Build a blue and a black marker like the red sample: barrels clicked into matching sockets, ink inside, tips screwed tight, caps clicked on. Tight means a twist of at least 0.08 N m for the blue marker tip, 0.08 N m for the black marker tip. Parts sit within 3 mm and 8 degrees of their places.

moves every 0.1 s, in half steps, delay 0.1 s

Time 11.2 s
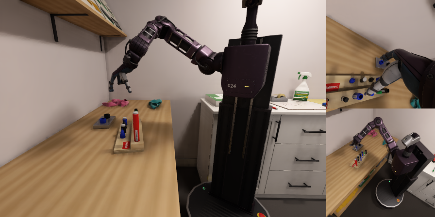C515 R455520422500600500408500538081t513489603i520589604m505590605r492533556l482533550e501446470

R509512502500502500500t500504501i500496501m500495500
R515522503500506500500t500511503i500492503m500494501r500501499
R519526504500508502500t500503501i500497500m500496500
R522530505500506502500t500503500i500499499m500496500
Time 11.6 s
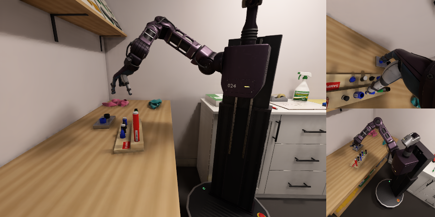C515 R457523422500600500408500540076t513495605i520582606m505585606r492534555l482533550e501447469

R522530505500506500500t500502499i500500499m500496499
R522532505500506500500i500497500m500496500r500500501
R522532505500508500500t500504500i500495500m500495500
R522532505500508500500t500505500m500495500
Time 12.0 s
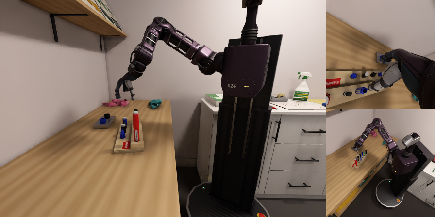C515 R460530424500600500410500544070t513498604i520580606m505580605r492534555l482533550e499448468

R521532503500508500500t500505500i500496500m500495500
R521532503500506500500t500505500i500496500m500495500
R521532503500506500500t500505500i500496500m500495500
R522532505500506500500t500505500i500496500m500495500
